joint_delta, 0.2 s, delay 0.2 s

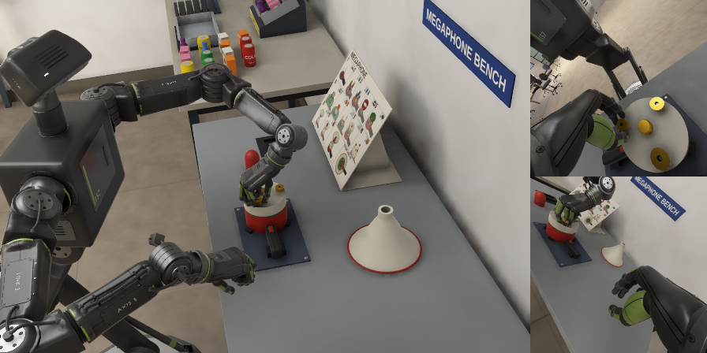R joints 61 75 -60 121 86 -46 0, 448 -225 202, 14 15 -98, 70 68 21, 19, tips 15 30 124, 24 64 125, 6 64 125, -10 40 66, -21 39 59. L joints 89 32 -102 76 124 -97 -121, 438 164 118, -1 0 -100, 96 29 -1, 20, tips 15 -25 124, 23 -65 126, 5 -56 123, -10 -43 56, -22 -42 51. Torso joints 448. Base. Camera 684 -1132 1163, -13 80 -59, 99 10 -8

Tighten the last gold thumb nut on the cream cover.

R499500500497503501496501t500500500m500500500r500500500l501500499 L501501500499499496499517t501506500i501492499m501486502r500502507l501502507 B500500501
